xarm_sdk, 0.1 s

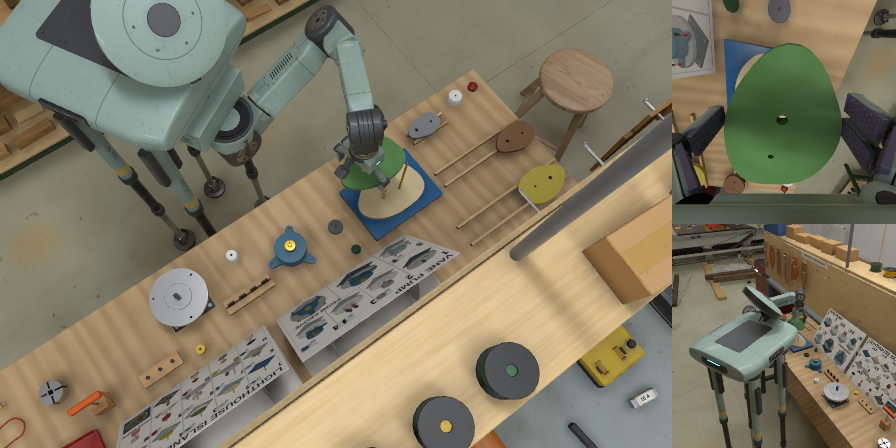R 574 39 210, 2 7 -100, -94 33 1, 115. Base. Camera 728 -486 1412, -12 29 -95, 91 42 1
arm.set_servo_cartesian([574.2, 39.3, 210.0, 179.6, 4.3, -109.3])
arm.set_gripper_position(816)
base.move(0.0, 0.0, 0.0)

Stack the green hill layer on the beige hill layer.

arm.set_servo_cartesian([605.7, 53.2, 210.1, 180.1, 4.6, -109.3])
arm.set_gripper_position(744)
base.move(-0.1, 0.0, 0.0)
